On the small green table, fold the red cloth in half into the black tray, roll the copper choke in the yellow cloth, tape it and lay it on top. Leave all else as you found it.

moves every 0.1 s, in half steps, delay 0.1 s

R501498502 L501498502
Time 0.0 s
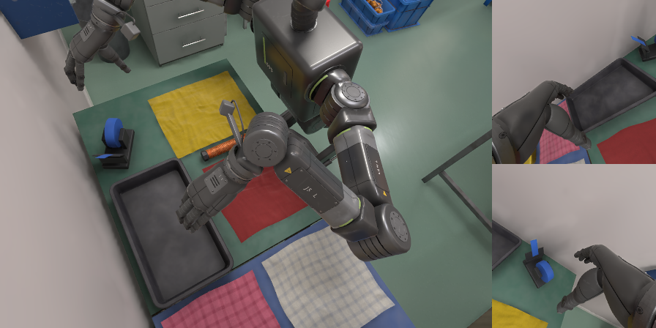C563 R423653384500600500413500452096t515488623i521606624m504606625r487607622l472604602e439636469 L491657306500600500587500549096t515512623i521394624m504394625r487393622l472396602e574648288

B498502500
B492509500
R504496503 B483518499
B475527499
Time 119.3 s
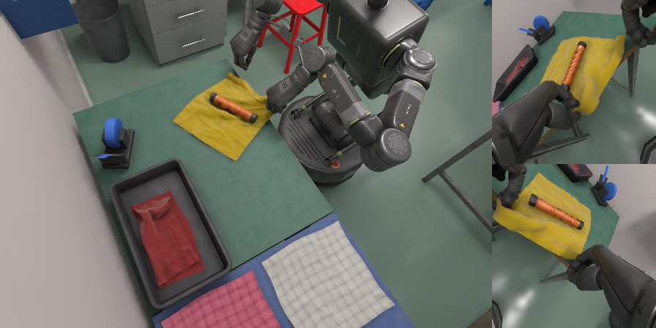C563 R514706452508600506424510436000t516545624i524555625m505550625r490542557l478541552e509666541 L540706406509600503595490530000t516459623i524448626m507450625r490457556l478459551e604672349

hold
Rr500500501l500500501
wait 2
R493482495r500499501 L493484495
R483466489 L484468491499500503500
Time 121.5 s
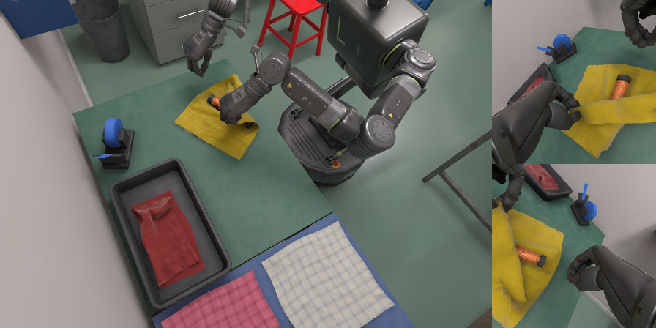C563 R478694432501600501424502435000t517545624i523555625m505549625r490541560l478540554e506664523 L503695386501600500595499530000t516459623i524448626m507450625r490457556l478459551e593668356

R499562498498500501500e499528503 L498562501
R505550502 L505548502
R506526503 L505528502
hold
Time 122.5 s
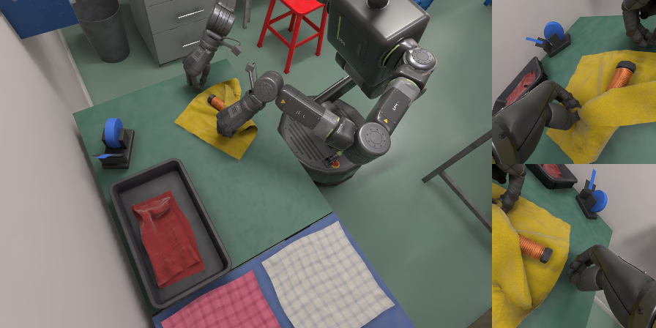C563 R475710430501600501424501435000t516545623i523555625m505550625r490541561l478540555e506670524 L501710385501600500595499530000t516459623i524448626m507450625r490457556l478459551e593675355

Rt499486501i501509500m501511500l500499504 Lt499511501m500486501r500502505l500502504
Rt499490501i500506501m501508500r500500502 Lt499513502i500488500m500487501l500501502
Ri500503500r500500501 Lt499507501i500494500m500494501r500500502l500500502
Rr500500501 Lm500499500r500500502
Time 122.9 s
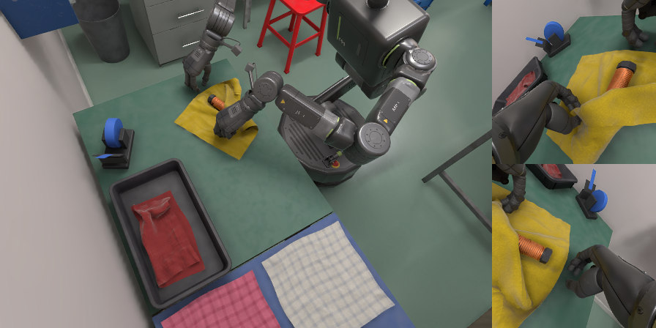C563 R475710430501600501424501435017t515531624i524564625m506562625r490540565l478539559e506670524 L501710384501600500595499530016t515469624i524438625m506437625r490459562l478461556e593675355

R503498501m500501500 Lr500500502
Lr500500502l501500502
Lt500499500r500500502
hold
Lr500501501
Lr500501501
R503494501 L503494501
R501480502 L503480501
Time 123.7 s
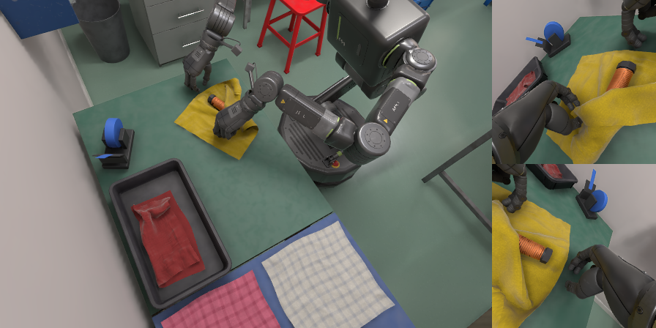C563 R475710430501600501424501435020t515529625i524564625m506564625r490540566l479539559e506670524 L501710385501600500595499530020t515470624i524435625m506436625r490460566l479461560e593675355

R500462504 L504462500
R500436516497498504500 L510440506500500504500
R502422533492494507500 L517430518498498508500
R504426562488486511500 L526438540494496515500
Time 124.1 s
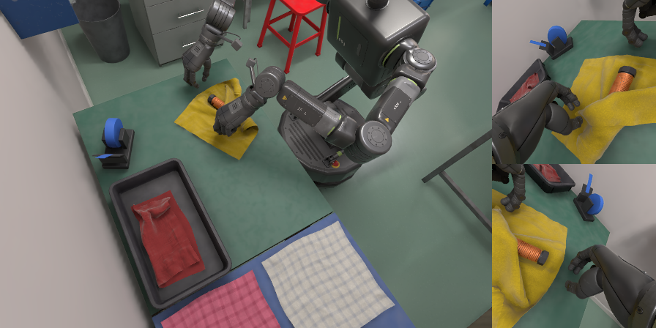C563 R475705431501600500424501435020t515529625i524565625m506564625r490540566l479539559e506668525 L501706384500600500595500530020t515470624i524435625m506436625r490460566l479461560e593673355

R505440584484480516500e522498607 L535460561492494518500
R503454598480478518500e534508625 L542478573493492520500e500492500
R504460600478476519500 L541484576494492522500e490492507
R505462597479476516500 L541486576494492522500e485494510
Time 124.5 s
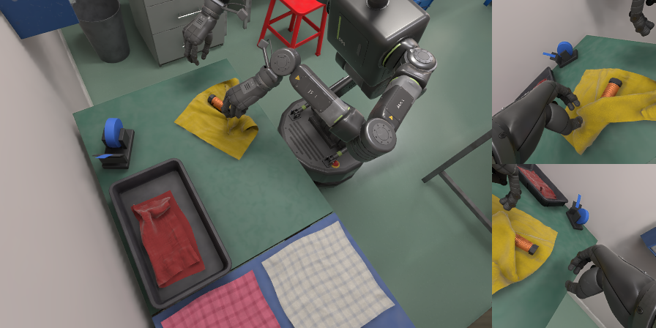C563 R475691446491599489433486427020t515529625i524565625m506564625r490540566l479539559e510667544 L507695395488599495593513533020t515470624i524435625m506436625r490460566l479461560e594670355

R504466591481478515500 L540488569493492520500
R504470571484484513500 L531488553494494515500
R504478550490488510500 L524492539497496511500
R504486525 L512496518498498505500
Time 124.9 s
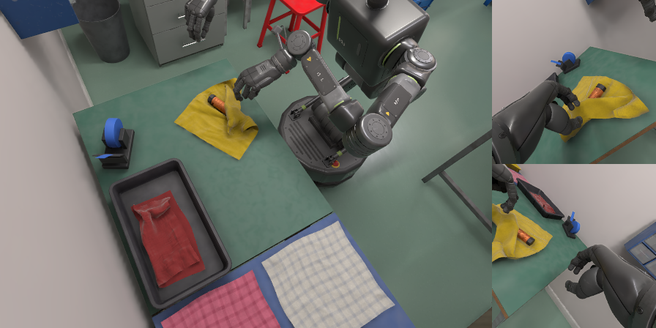C563 R475685463483595474447469421020t515529625i524565625m506564625r490540566l479539559e520670566 L513692408475596489589527537020t515470624i524435625m506436625r490460566l479461560e591668357

L506498506499500503500
hold
R502498499500500500500
R502498499
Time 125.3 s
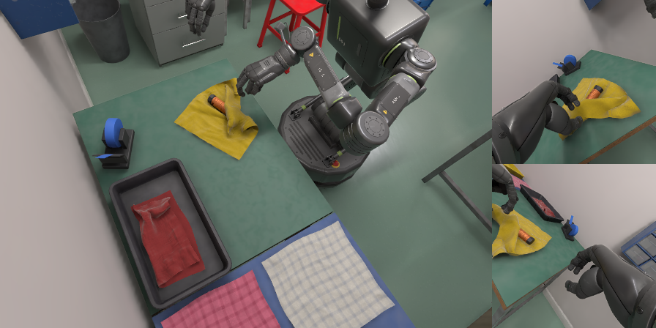C563 R475683466482594471450466421020t515529625i524565625m506564625r490540566l479539559e523670569 L514692411473595488588530538020t515470624i524435625m506436625r490460566l479461560e589668358

hold
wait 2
L503500496
hold
hold
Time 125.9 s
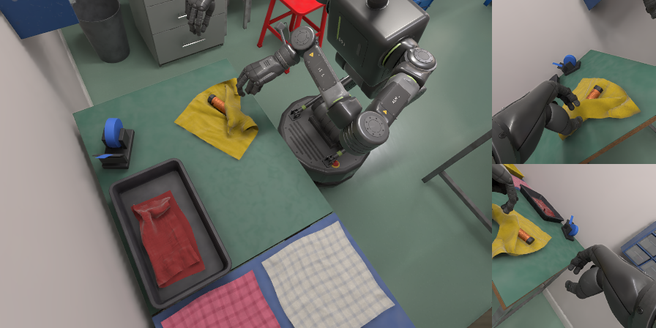C563 R475683466482594471450466421020t515529625i524565625m506564625r490540566l479539559e523670569 L514692411473595488588530537020t515470624i524435625m506436625r490460566l479461560e589668358

hold
Rt500497500i500502500m500503500 L499496485502502495500t500504500i500497500m500497500
R505498497t500492500i500508500m500508500 L491496466505504488500t500509500i500492500m500491500
R514502488504502498500t500490500i500510500m500511500 L479500441509506479500t500511500i500490500m500489500
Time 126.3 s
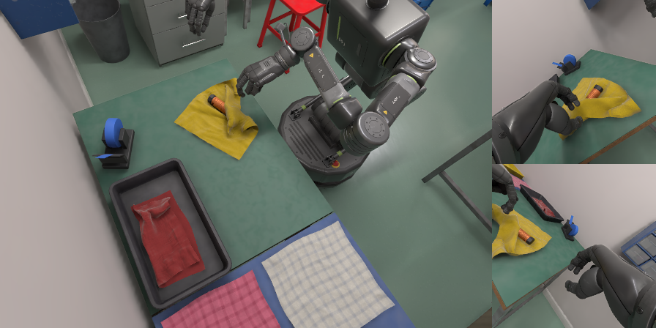C563 R475683466482594471450466421022t515529625i524565625m506565625r490540566l479539559e523670569 L514692410474596489588529537021t515471624i524435625m506435625r490460566l479461560e590668358

R524510473506506494500m500508500 L468506424511510474500
R540520453509512491500 L458516414510514472500m500497500
R554528436512518489500e461488441 L451522415508516473500e505502497
R565532426516520487500e454484420 L457524434507514480500
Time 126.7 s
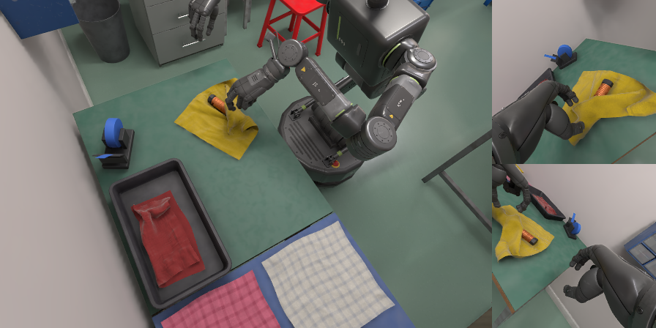C563 R478685463483595474447469421040t515520625i524574625m506575625r490540566l479539559e520670565 L510693399487599495593514534041t515481624i524425625m506425625r490460566l479461560e594669355

R567532422517522486500e451484406 L468518454505512488500
R567534422516522484500e453488398 L486510478502506495500
R567532422515522485500e459486388
R565532423515522485500e466486384
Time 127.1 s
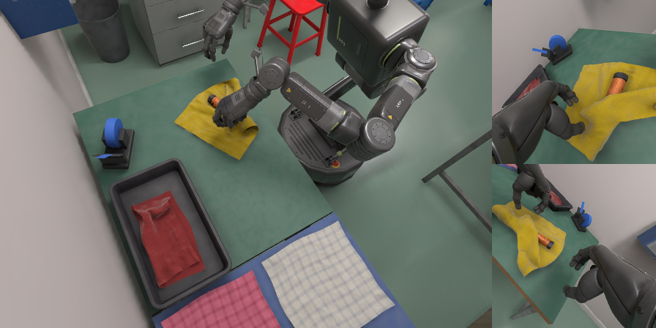C563 R492693448491599488432485428042t515519625i524575625m506575625r490540566l479539559e511667549 L502698387501600500597499525042t515482624i524425625m506425625r490460566l479461560e593670355

R561530428516520487500
R549526444512516489500
R535518460510510493500 L502498499
R520508482
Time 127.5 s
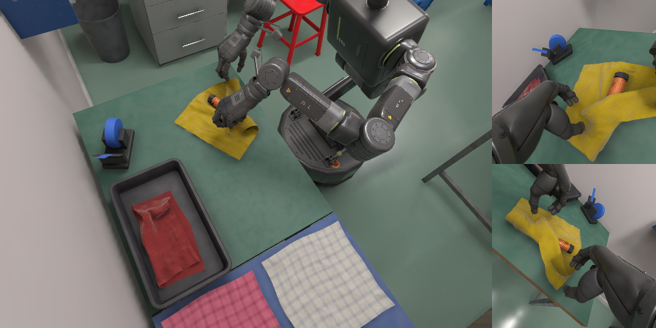C563 R503699435498600498423497436042t515519625i524575625m506575625r490540566l479539559e506665527 L502698386501600500597499525042t515482624i524425625m506425625r490460566l479461560e593670355

R509502495502502499500
hold
hold
hold
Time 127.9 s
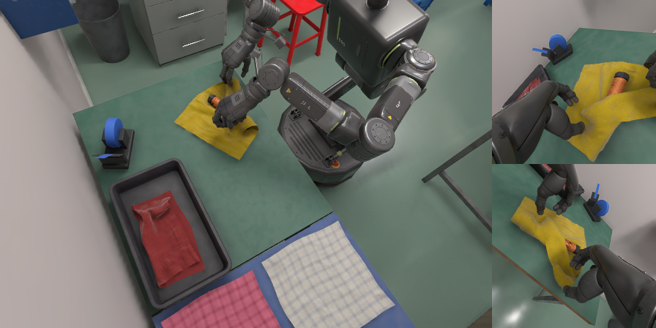C563 R506701432500600501421501439042t515519625i524575625m506575625r490540566l479539559e506665523 L502698386500600500597500525042t515482624i524425625m506425625r490460566l479461560e593670355

hold
hold
L502498504
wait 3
R503504496t500502500i500498500m500497500 L500506509500504500500t500497500i500503500m500502500
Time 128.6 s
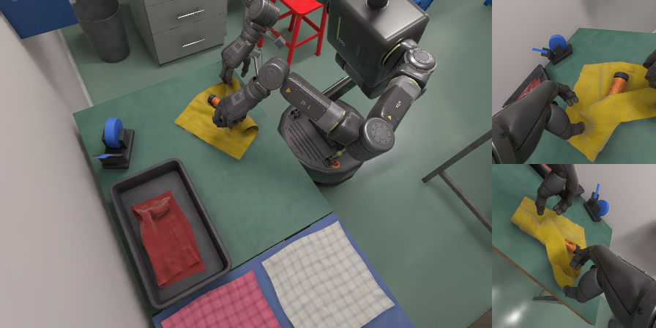C563 R506701432500600501421501439042t515519625i524575625m506575625r490540566l479539559e506665523 L502698387500600500597500525042t515482624i524425625m506425625r490460566l479461560e593670355

R506514494t501505499i500499500m500498499 L501514518500506500500t501495500i500502500
R506522494t501511498i500497500m500496499r500500498l500500499 L501522518t501487498i499505499m500505499r500500498l500500498
R504524498t500502500i500500501m500499500r499500500l501500500 L500526513500502500500t500498500i500501500m500501500r500499500l500501500
R502522499t500504500i500497500m500497500r500500499l500500499 L501528506500502500500t500503500r500500501
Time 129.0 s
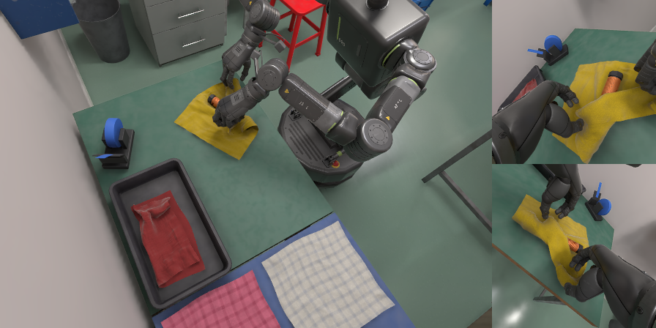C563 R507704431500600501421501439032t516526623i524573625m506572625r490540565l478539559e506666522 L502702389501600500597499523030t515474623i523429625m506428625r490460565l479461559e593672356

R503522501t499495501i500499500m500500501r500500501l500500501 L502526504m500499501r500500501l500500501
R503520501 L503524501
R503518501i500501500 L504526503t500503501
R500512500t500498500 L504520503t501505502
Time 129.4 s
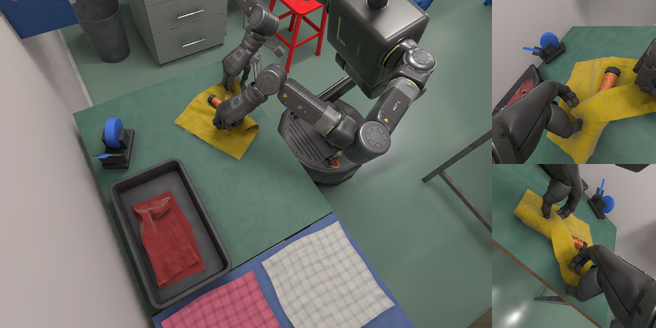C563 R507709431500600501421501439035t515522624i524572625m506572626r490540566l478539560e506669522 L502707389500600500598500522032t513475623i524428625m506427625r490460566l478461560e593674356

Lt502506502
Lt503506501
Lt503506501
Lt504506501
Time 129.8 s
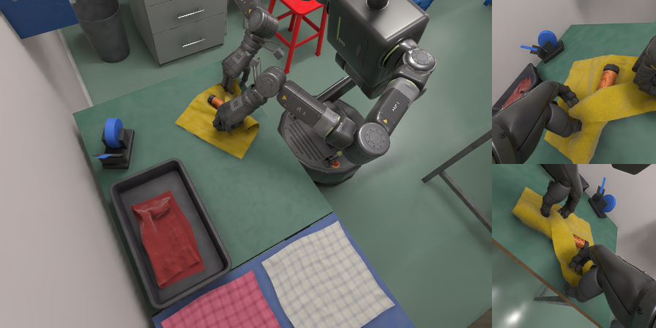C563 R507710431500600501421501439036t515521624i524572625m506572626r490540566l478539560e506670522 L502709389501600500598499522034t513477624i524428625m506427626r490460566l478461560e593676355

hold
Lt504505500
Rt500504500i500496500m500495500 Lt502496500i500504500m500504500
Rt500505500i500495500m500494500 Lt501494500i500505500m500505500
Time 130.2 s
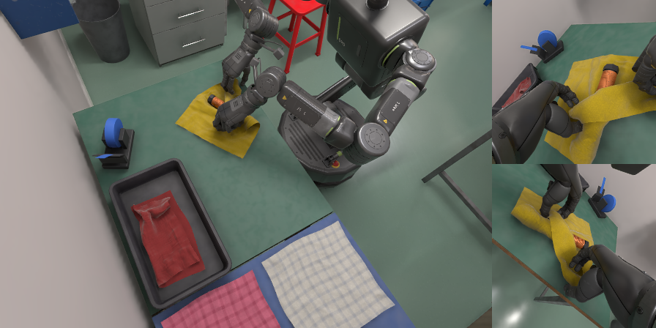C563 R507710431500600501421501439036t515521624i524572625m506572626r490540566l478539560e506670522 L502709389501600500598499522036t515479625i524428625m506428626r490460566l478461560e593676355

Rt500505500i500495500m500494500 Li500505500m500506500
Rt500504500i500495500m500494500 Lt500495500i500505500m500506500
Rt500504500i500495500m500494500 Lt500495500i500505500m500506500
Rt500504500i500495500m500494500 Lt500495500i500505500m500506500
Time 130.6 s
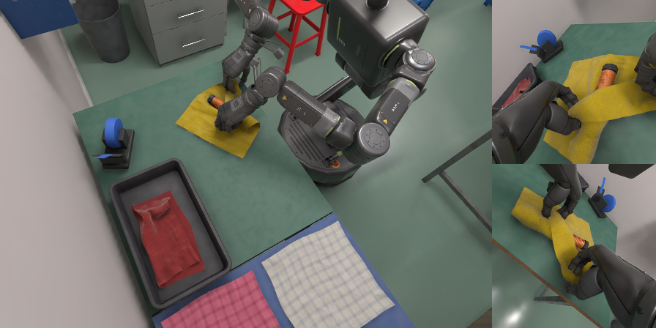C563 R507710431500600501421501439024t515527624i524566625m506565626r490540566l478539560e506670522 L502709390501600500598499522024t515473625i524434625m506434626r490460566l478461560e593676355

Rt500504500i500495500m500494500 Lt500495500i500505500m500506500
Rt500504500i500495500m500494500 Lt500495500i500505500m500506500
Rt500504500i500495500m500494500 Lt500494500i500505500m500506500
Rt500505500i500495500m500494499 Lt500494500i500505500m500506500
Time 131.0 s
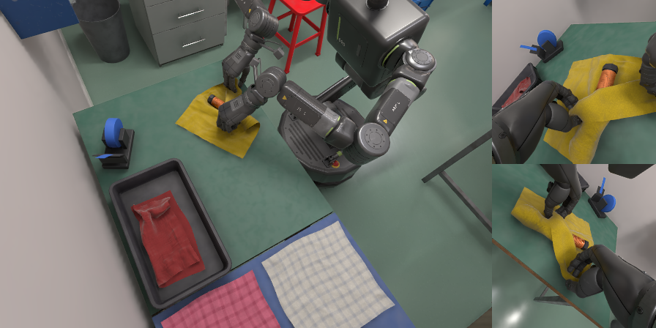C563 R507710431500600501421501439011t515532624i524559626m506556626r490540566l478539560e506670522 L502709390501600500598499522009t515466625i524441625m506443626r490460566l478461560e593676355

Rt500505500i500494500m500494499 Lt500494500i500505500m500506500
Rt500505500i500494500m500494500 Lt500494500i500506500m500506500
Rt500505500i500494500m500495500 Lt499493500i500506500m500506500
Rt500505500i500494499 Li500506499m500505499
